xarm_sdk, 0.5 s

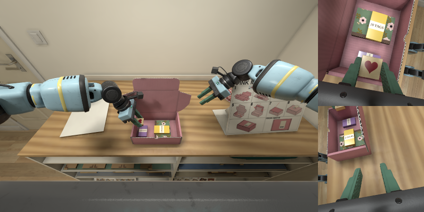R 547 -219 172, -1 64 -77, 100 1 0, 38. L 456 98 108, 1 -42 -91, -100 -3 0, 39. Base. Head 0 46. Camera 115 -1 568, 70 0 -72, 0 -100 0
right.set_servo_cartesian([547.2, -219.3, 172.2, -179.9, -39.8, 90.4])
right.set_gripper_position(291)
left.set_servo_cartesian([455.7, 98.0, 107.9, 180.0, -24.6, -88.3])
left.set_gripper_position(302)
base.move(0.0, 0.0, 0.0)
head.move(0.1, 45.9)

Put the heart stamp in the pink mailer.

right.set_servo_cartesian([547.1, -218.8, 172.1, -179.9, -39.8, 90.4])
left.set_servo_cartesian([456.3, 86.2, 36.0, 180.2, -24.9, -90.7])
left.set_gripper_position(418)
